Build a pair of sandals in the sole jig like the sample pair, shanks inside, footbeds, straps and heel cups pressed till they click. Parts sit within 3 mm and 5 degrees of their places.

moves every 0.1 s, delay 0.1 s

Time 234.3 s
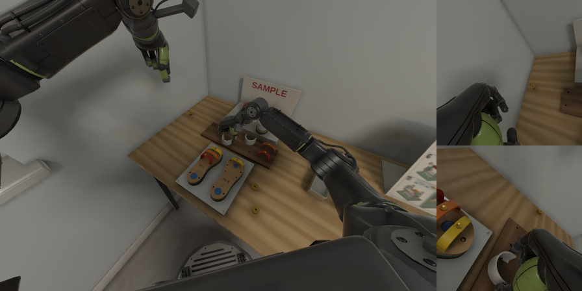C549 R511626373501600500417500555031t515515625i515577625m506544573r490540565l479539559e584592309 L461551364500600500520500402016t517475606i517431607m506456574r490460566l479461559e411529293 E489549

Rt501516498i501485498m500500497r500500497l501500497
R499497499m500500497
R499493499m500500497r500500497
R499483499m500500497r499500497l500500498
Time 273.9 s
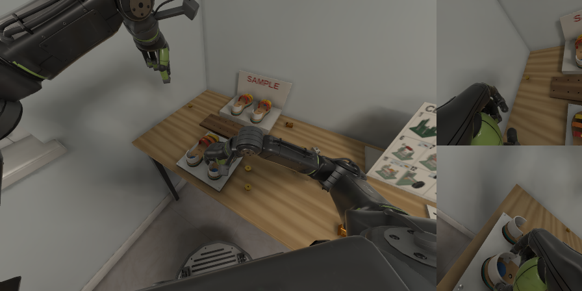C549 R497621329499600499417500555030t515515624i514575625m506545563r490543556l478541551e589596304 L461552365500600500520500402016t517475606i517431607m506456574r490460566l479461559e411530294 E489549

R500495499
R500495498
Ri506466489
hold
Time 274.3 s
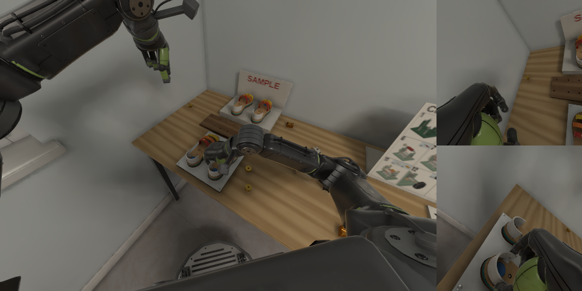C549 R497620328500600498417501555030t515515624i514575625m506545563r490543556l478541551e589596304 L461552364500600500520500402016t517475606i517431607m506456574r490460566l479461559e411530293 E489549

R500498499
hold
hold
R499499499502500501500
R499499499503499501500
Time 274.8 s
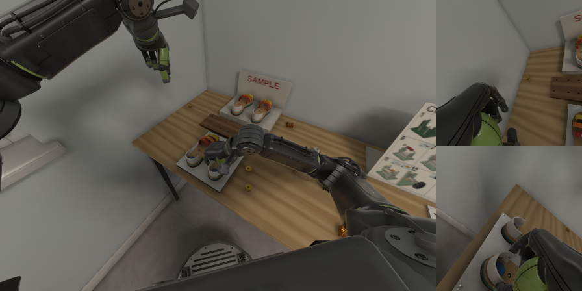C549 R497620328500600498417501555030t516515624i516576625m506545563r490543556l478541551e589596304 L461552364500600500520500402016t517475606i517431607m506456574r490460566l479461559e411530293 E489549

R500501498502499501500
R500502499t501528494i502473493
Rt500509499i501491499
Rt500499500i501501500
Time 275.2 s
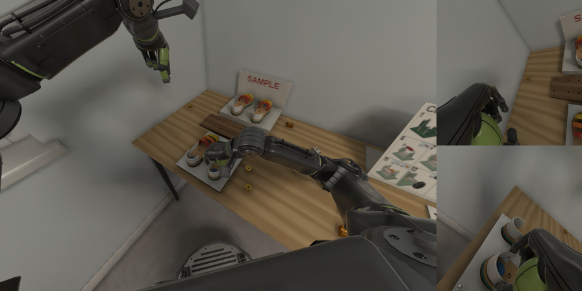C549 R497620328498600501416498555030t517515624i516576625m506545563r490543556l478541551e589596303 L461552364500600500520500402016t517475606i517431607m506456574r490460566l479461559e411530293 E489549

Rt500497500i501503500
Rt500496500i501505500
Rt499494500i500508500m500499505r500498503l500500503
Rt499496500i499505500m500498507r500497504l500499503
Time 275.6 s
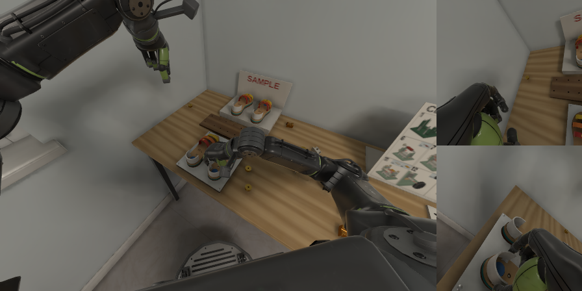C549 R497620328498600501416498555035t517512625i516579626m506545563r490543556l478541551e590596303 L461552364500600500520500402016t517475606i517431607m506456574r490460566l479461559e411530293 E489549

Rt499499500m500498508r500499505l501498506
Rm500500506r500499503l500499503
R499497499m500501504l500500503
R499491499r500500502l500500502
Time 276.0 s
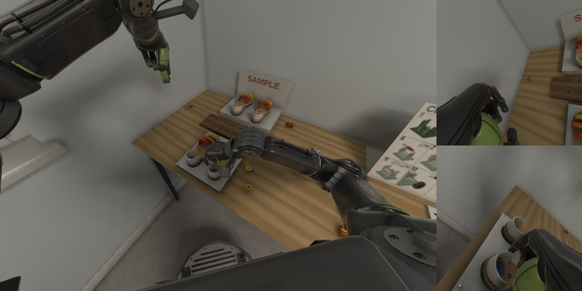C549 R497620328498600501416498555039t516509625i515584625m506543572r490541561l478540556e590596303 L461552364500600500520500402016t517475606i517431607m506456574r490460566l479461559e411530293 E489549

R500476499r500500502
R503463498m500500501r500500502
R518462494r500500502l501500501
R534468489t500494500i500507500r500500502
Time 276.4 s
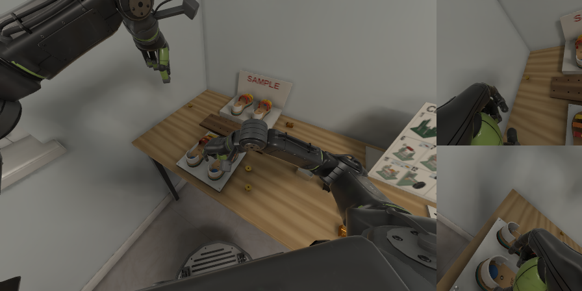C549 R497611328498600501416498555040t515509625i515584625m506544574r490540563l478540558e588593306 L461552364500600500520500402016t517475606i517431607m506456574r490460566l479461559e411530293 E489549

R543471487t500482499i500519499r500500502
R544472487t500479498i500520498l500499501
R541474488t500485498
R534477490
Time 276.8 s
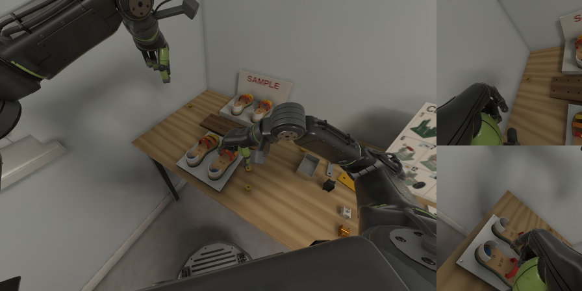C549 R514598324498600501417497555063t515494624i515601625m506544574r490540565l479539559e603583301 L461552364500600500520500402016t517475606i517431607m506456574r490460566l479461559e410530293 E489549

R520486494
R506495497
hold
hold
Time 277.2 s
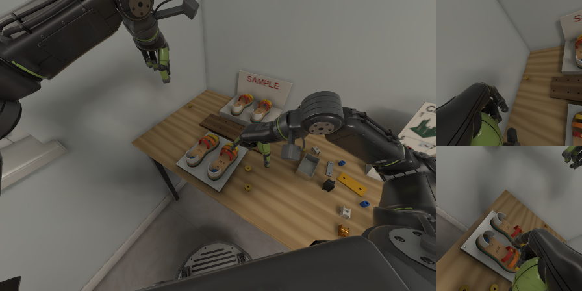C549 R524592321498600501416497555071t515488623i515605624m506544574r490540566l478539560e612576294 L461552365500600500520500402016t517475606i517431607m506456574r490460566l479461559e410530293 E489549

hold
hold
hold
hold
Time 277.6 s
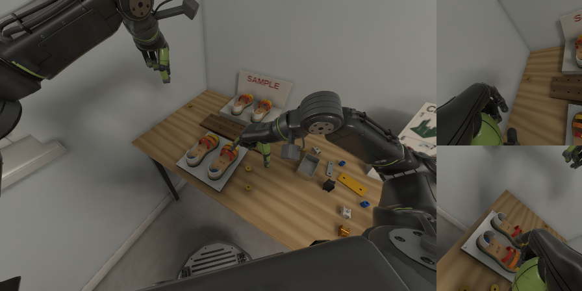C549 R524592321498600501416498555071t515488623i515605624m506544574r490540566l478539560e612576294 L461552365500600500520500402016t517475606i517431607m506456574r490460566l479461559e411530293 E489549

hold
hold
hold
hold
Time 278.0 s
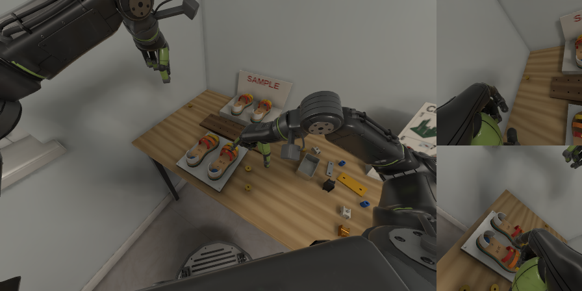C549 R524592321498600501416498555071t515488623i515605624m506544574r490540566l478539560e612576294 L461552365500600500520500402016t517475606i517431607m506456574r490460566l479461559e411530293 E489549

hold
hold
hold
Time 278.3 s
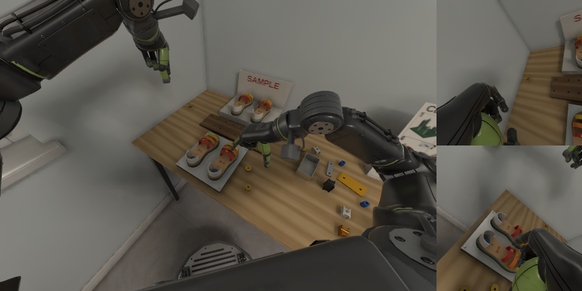C549 R524592321498600501416498555071t515488623i515605624m506544574r490540566l478539560e612576294 L461552365500600500520500402016t517475606i517431607m506456574r490460566l479461559e411530293 E489549

hold
hold
hold
hold
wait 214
done
